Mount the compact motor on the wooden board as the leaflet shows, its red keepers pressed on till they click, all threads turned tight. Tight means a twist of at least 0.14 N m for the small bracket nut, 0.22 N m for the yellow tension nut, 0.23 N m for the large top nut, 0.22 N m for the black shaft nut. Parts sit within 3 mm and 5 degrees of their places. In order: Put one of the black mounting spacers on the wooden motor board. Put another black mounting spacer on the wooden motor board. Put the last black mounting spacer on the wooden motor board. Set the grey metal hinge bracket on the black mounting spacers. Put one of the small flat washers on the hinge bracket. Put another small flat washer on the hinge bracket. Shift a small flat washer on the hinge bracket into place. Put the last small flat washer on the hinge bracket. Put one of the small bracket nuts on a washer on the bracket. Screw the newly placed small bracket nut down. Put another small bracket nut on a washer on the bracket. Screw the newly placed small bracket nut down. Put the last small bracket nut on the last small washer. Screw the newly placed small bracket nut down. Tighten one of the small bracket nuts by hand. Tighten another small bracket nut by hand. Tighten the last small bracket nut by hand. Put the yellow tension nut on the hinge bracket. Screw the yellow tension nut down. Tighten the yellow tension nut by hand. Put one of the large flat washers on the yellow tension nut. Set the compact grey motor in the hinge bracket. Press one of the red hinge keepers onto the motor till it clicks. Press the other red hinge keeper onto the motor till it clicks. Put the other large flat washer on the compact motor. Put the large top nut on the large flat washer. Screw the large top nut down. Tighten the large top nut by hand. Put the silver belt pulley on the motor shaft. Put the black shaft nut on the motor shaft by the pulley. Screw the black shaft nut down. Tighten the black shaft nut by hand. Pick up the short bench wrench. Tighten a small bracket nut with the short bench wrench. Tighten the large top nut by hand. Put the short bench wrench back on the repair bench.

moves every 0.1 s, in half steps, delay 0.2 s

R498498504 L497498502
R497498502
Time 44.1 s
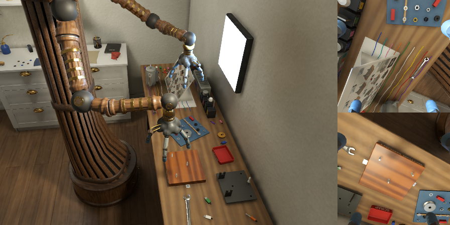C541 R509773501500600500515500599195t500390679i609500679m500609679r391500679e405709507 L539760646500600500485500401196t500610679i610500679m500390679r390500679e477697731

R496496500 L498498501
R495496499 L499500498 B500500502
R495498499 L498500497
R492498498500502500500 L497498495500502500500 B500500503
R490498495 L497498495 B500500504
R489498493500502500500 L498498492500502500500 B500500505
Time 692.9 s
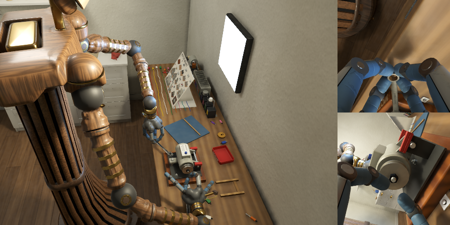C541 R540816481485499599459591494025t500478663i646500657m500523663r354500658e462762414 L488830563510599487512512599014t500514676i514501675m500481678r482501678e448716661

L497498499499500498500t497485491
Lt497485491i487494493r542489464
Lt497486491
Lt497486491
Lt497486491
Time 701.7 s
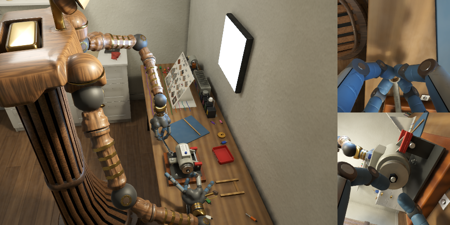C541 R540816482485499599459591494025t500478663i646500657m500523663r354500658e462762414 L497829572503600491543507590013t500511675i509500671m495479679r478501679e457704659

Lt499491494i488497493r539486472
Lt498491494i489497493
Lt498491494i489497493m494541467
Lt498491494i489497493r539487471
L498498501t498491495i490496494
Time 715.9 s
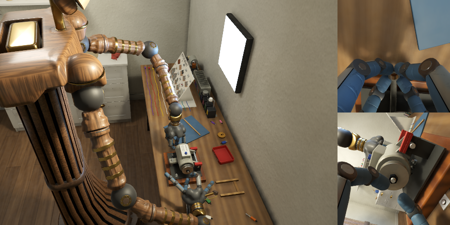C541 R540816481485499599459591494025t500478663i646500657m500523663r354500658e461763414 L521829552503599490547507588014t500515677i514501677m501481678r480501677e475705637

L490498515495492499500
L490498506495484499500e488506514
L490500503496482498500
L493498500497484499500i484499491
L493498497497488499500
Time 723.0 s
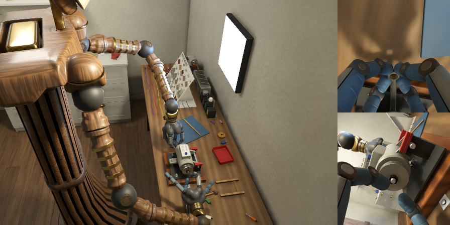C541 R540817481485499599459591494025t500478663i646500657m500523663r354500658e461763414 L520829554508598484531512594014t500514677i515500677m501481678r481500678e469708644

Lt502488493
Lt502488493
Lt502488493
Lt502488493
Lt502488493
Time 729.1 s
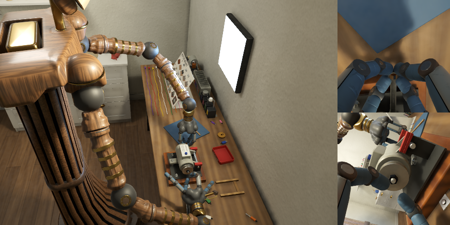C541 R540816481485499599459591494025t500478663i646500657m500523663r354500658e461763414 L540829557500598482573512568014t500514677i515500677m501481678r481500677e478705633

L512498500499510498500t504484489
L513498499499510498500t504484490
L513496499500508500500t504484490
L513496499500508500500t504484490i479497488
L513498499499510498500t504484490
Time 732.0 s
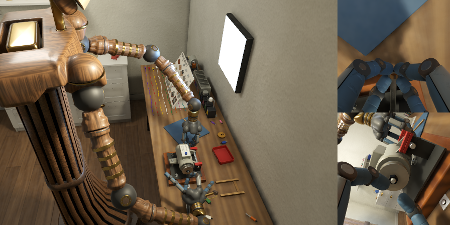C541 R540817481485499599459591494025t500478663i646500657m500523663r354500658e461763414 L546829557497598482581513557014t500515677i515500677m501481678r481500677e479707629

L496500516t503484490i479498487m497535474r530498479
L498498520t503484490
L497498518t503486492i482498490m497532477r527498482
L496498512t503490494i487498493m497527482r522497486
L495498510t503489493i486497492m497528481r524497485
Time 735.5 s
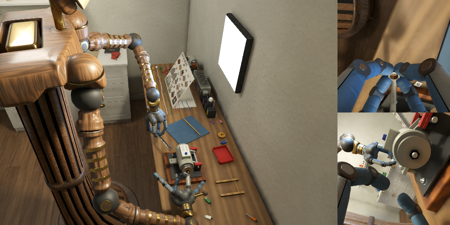C541 R526811477485499599459591494025t500478663i646500657m500522663r354500658e443766410 L489818563511598486515513598013t500515677i514500677m501482677r481500677e447711664

L435498443500470500500t504483489
L447500436500472500500t504483489i480496487
L466502432500476500500t504483489
L483504429500478500500t504483489
L493504427499480498500t504483489
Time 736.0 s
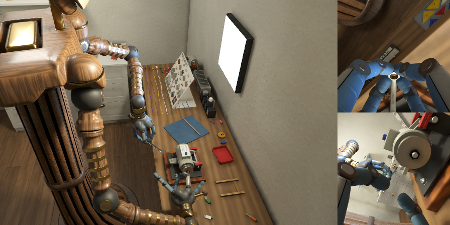C541 R526811477485499599459591494025t500478663i646500657m500523663r354500658e443766410 L473818547514598489488512598013t500515677i514500677m501482677r481500677e445731654

L500504427499482498500t504483489
L503504428499482498500t504483489
L505504427499480498500t504483489
L505504427499480498500t504483489
L502506426499482498500t504483489i480497488e511538421
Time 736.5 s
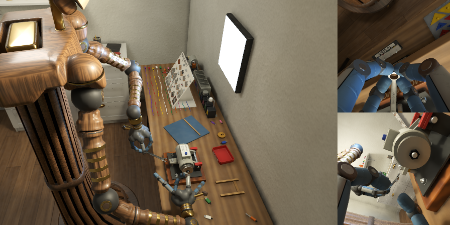C541 R526811477485499599458591494025t500478663i646500657m500523663r354500658e443766410 L473820527516598492469512594013t500515677i514500677m501482677r481500677e448746633

L502506426499482498500t504483489e510534419
L503504432499482498500t504483489
L504504444499484498500t504483489
L504506460499488498500t504483489
L504510476t504483489
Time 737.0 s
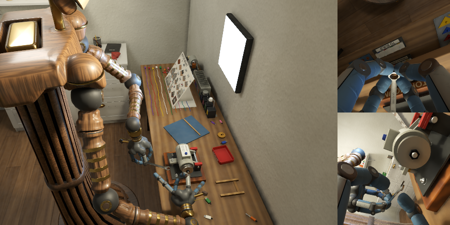C541 R526812477485499599458591494025t500478663i646500657m500523663r354500658e443765410 L474821507517599496453512588013t500515677i514500677m501482677r481500677e450756612

L507514489t504483489
L510518497t504483489
L510520501t504483489
L508520502499500498500t504483489
L505514501t504483489
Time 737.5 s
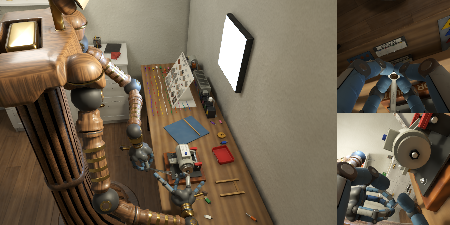C541 R526811477485499599459591494025t500478663i646500657m500522663r354500658e443765410 L477826503517598496450512586013t500515677i514500677m501482677r481500677e450757608

Lt504483489
L498500501t504483489
Lt504483489
Lt504483489r531498478
Lt504483489
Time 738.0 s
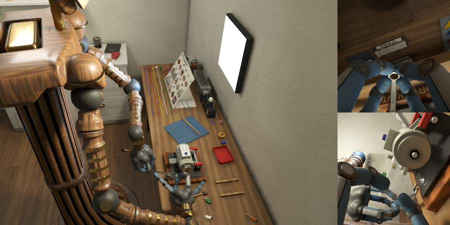C541 R526811477485499599459591494025t500478663i646500657m500522663r354500658e443765410 L478828503517598496450512586013t500515677i514500677m501482677r481500677e449758608

Lt504483489
R497498502 Lt504483489
Lt504483489
Lt504483489
Lt504483489
Lt504483489
L497498499499498498500t504483489
L499498494499494498500t504483489
L497500488500490500500t504483489
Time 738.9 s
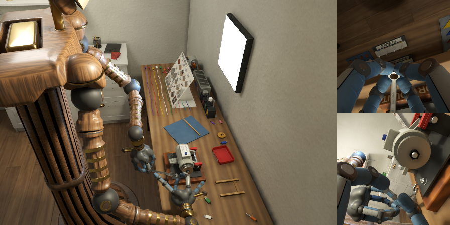C541 R526812477485499599458591494025t500478663i646500657m500523663r354500658e443766410 L478828502518598496449513585013t500515677i514500677m501482677r481500677e449758608

L496502479500486500500t504483489
L498502473499482498500t504483489
L498502471499480498500t504483489
R497496502 L498502471502480499500t504483489e500510458
L500500472501480497500t504483489e503508458
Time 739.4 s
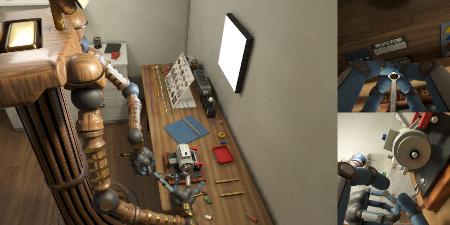C541 R526812477485499599458591494025t500478663i646500657m500523663r354500658e443766410 L478829497518598498439513578013t500515677i514500677m501482677r481500677e448761602

L501500474499482498500t504483489
L500500484499488498500t504483489
L499500491499492498500t504483489
L503500498t504483489
L504502502t504483489
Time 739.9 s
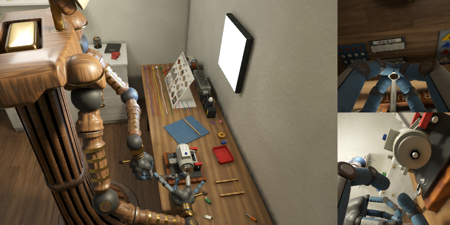C541 R526811477485499599458591494025t500478663i646500657m500523663r354500658e443766410 L479830491518598501427513567013t500515677i514500677m501482677r481500677e447763592

Lt504483489m497534476
Lt504483489
Lt504483489
Lt504483489
L498498501t504483489
L501498502t504483489
Lt504483489
L502498503t504483489
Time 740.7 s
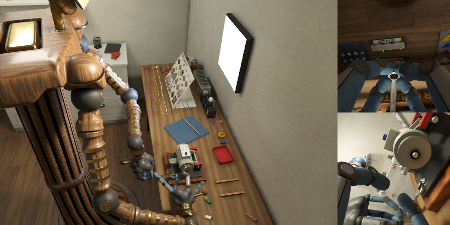C541 R526811477485499599459591494025t500478663i646500657m500523663r354500658e443766410 L480830491518598501427513567013t500515677i514500677m501482677r481500677e447763592

L504498502t504483489
L504500502t504483489
L504500502t504483489i479497487
Lt504483489r530497479
Lt504483489
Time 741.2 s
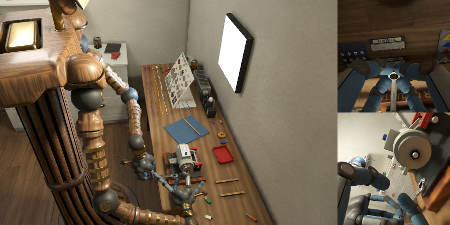C541 R526811477485499599459591494025t500478663i646500657m500523663r354500658e443766410 L481830491518598501427513567014t500515677i514500677m501482677r481501677e447763592

Lt504483489
Lt504483489
Lt504483489
Lt504483489
L501498502t504483489
L502498503t504483489
L502498503t504483489
Lt504483489
L501498502t504483489
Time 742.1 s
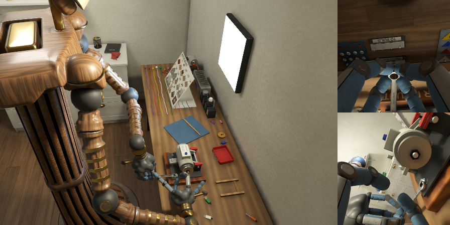C541 R526811477485499599459591494025t500478663i646500657m500523663r354500658e443766410 L482830491518598501427513567014t500515677i514500677m501482677r481500677e447763593

Lt504483489
Lt504483489
Lt504483489
Lt504483489
L501498502t504483489
Lt504483489
Lt504482489
L503498501t504482489
Lt504482489
Lt504482489
L502498503t504482489
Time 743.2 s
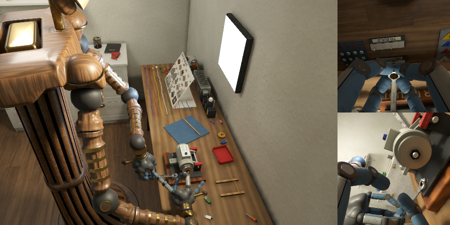C541 R526811477485499599459591494025t500478663i646500657m500522663r354500658e443766410 L483830491518598501427513567014t500515677i515501678m501482677r481501677e448763592

Lt504482489
L501498502t504482489
L497498499t504482489
L496498505500504500500t504482489
L496498509500506500500t504482489
L497498514499508498500t504482489
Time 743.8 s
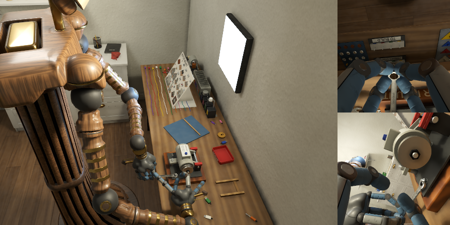C541 R526811477485499599458591494025t500478663i646500657m500523663r354500658e443766410 L483830492518598501427513567014t500515677i514501677m501482677r481500677e448763593

L496498516499512498500t504482489
L498498520500514500500t504482489
L499498522500514500500t504482489
L500498523500516500500t504482489m498533476
L501498525500516500500t504482489
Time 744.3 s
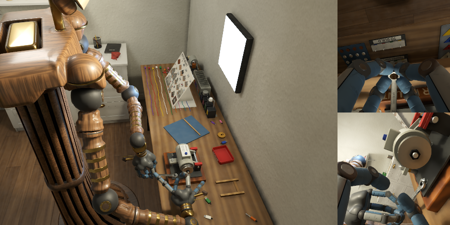C541 R526811477485499599459591494025t500478663i646500657m500522663r354500658e443766410 L483830496518598499435513575014t500515677i514500678m501482677r481500677e448761599

L501498525500516500500t504483489
L502500527502516499500t504483489
L505500527502516499500t504483489e514480527
L504498526500516500500t504483489
L506498525500516500500t504483489
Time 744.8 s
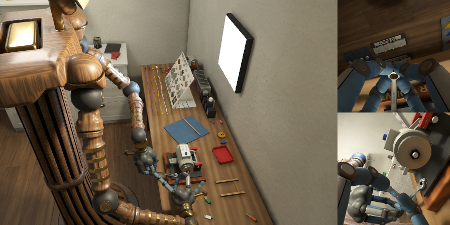C541 R526811477485499599458591494025t500478663i646500657m500523663r354500658e443766410 L483830502518598497447513584014t500514677i514500678m501481678r481500677e450758607

L506500525500516500500t504483489
L507498526500516500500t504483489
L508498525500516500500t504483489
L507498524500516500500t504483489
L507500524500514500500t504483489
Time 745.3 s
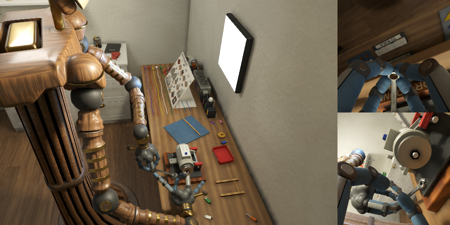C541 R526811477485499599459591494025t500478663i646500657m500523663r354500658e443766410 L485830507517598494459513590014t500514677i515500678m501481678r481500677e451755613

L507500519502512499500t504483489m498534475
L508498516502508499500t504483489
L503498510500504500500t504483489
Lt504483489
Lt504483489
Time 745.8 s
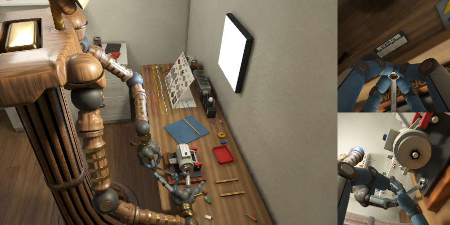C541 R526811477485499599459591494025t500478663i646500657m500523663r354500658e443766410 L487830512516598492470513595014t500514677i515500678m501481678r481500677e453751619

Lt504483489
L500498504t504483489
L503498510500504500500t504483489r529497480
L506500513500508500500t504483489
L508500516501510497500t504483489
L509498518501512497500t504483489
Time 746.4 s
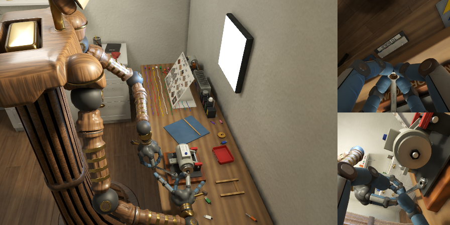C541 R526811477485499599459591494025t500478663i646500657m500523663r354500658e443766410 L487830512516598491472513595014t500514677i515500678m501481678r481500677e453750619

L509498518500512500500t504483489
L510500517500510500500t504483489m498535475
L510500517500510500500t504483489
L509498515500510500500t504483489
L508498514500508500500t504483489
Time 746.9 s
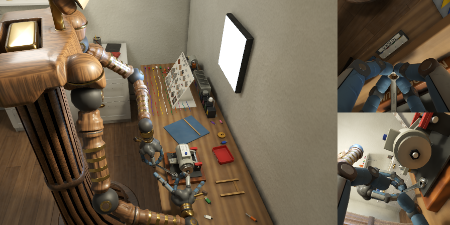C541 R526811477485499599459591494025t500478663i646500657m500523663r354500658e443766410 L489830516515598490482513598014t500514677i515500678m501481678r481500677e455747623

L506500510t504483489
L504500507501502497500t504483489
Lt504484489
Lt504484489
L502498503500500500500t504484489i478498486
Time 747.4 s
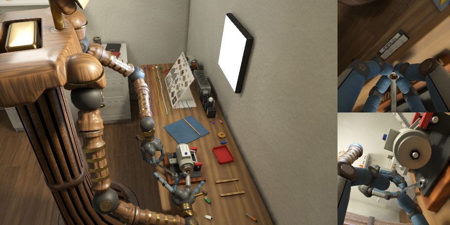C541 R526811477485499599459591494025t500478663i646500657m500522663r354500658e443766410 L490830518515598489487513598014t500514677i515500678m501481678r481500677e455745625

Lt504484489
Lt504484490
Lt504484490
L501500502502498499500t504484490m498535474
L498500501502496499500t504484490
L496498498499494498500t504484490
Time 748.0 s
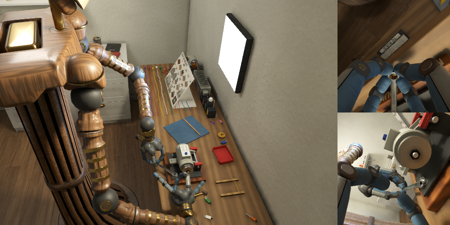C541 R526811477485499599459591494025t500478663i646500657m500523663r354500658e443766410 L490830517514598489487513598014t500514677i515500678m501481678r481500677e456745625

L495498496499494498500t504484490
L496498498t504484490
L497498499500498500500t504484490
L492500502t504483490
L486500504t504483490
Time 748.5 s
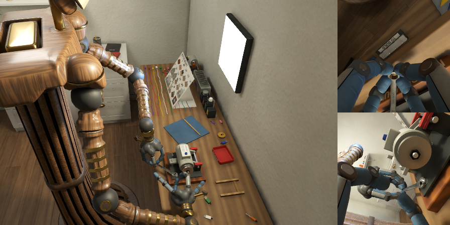C541 R526811477485499599459591494025t500478663i646500657m500523663r354500658e443766410 L489830517515598490483513598014t500514677i515500678m501481678r481500677e455746624

L483498506t504484490
L479498508t504484490
L483496506t504484489
L484496505t504484489e503494505
L483488506t504484489i479496486r529498480
